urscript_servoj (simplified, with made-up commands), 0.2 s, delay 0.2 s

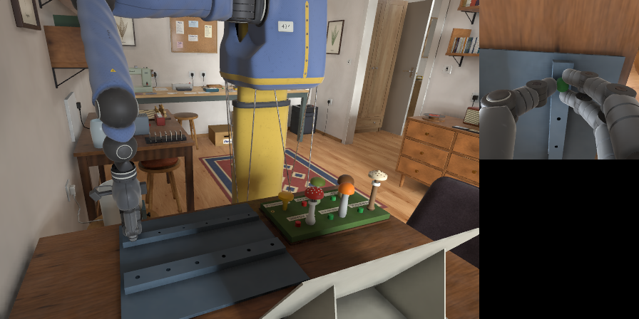R joints 85 73 -123 85 -58 3 -78, 571 -737 801, -10 1 -99, -99 -1 10, 4, tips 0 -14 176, 15 13 178, -15 12 178. Torso joints 853. Base. Camera 1310 -721 1293, -86 35 -36, 37 93 3
servoj([1.4909, 1.2694, -2.1503, 1.4837, -1.0094, 0.0533, -1.3544])
rq_move(249)
set_thumb([0.000, -0.014, 0.176])
set_index([0.015, 0.013, 0.178])
set_middle([-0.015, 0.012, 0.178])
set_torso([0.853])
set_base([0.000, 0.000, 0.0000])

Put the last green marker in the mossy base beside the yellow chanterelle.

servoj([1.5481, 1.3070, -2.1191, 1.5562, -1.0926, 0.0271, -1.3403])
rq_move(255)
set_thumb([0.000, -0.007, 0.174])
set_index([0.015, 0.008, 0.176])
set_middle([-0.015, 0.005, 0.176])
